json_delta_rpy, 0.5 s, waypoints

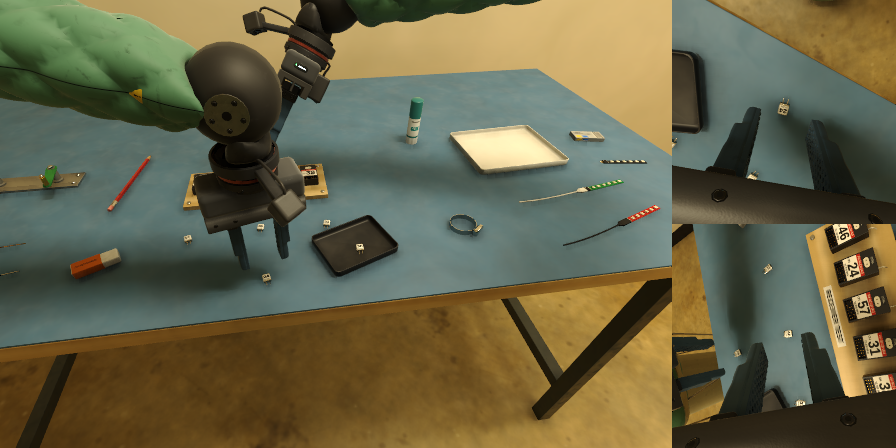R 643 -48 133, -25 54 -81, 92 -12 -37, 30. L 477 -12 61, 0 0 -100, -14 99 0, 40. Camera 142 -24 406, 72 -18 -67, -25 -97 0

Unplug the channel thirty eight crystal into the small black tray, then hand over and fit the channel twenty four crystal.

{"right": {"position": {"x": 66.2, "y": 55.0, "z": 14.0}, "rotation": {"roll": 0.3, "pitch": 3.2, "yaw": 0.1}}, "left": {"position": {"x": -1.0, "y": 0.8, "z": -20.0}, "rotation": {"roll": -0.1, "pitch": 0.2, "yaw": 0.8}}}
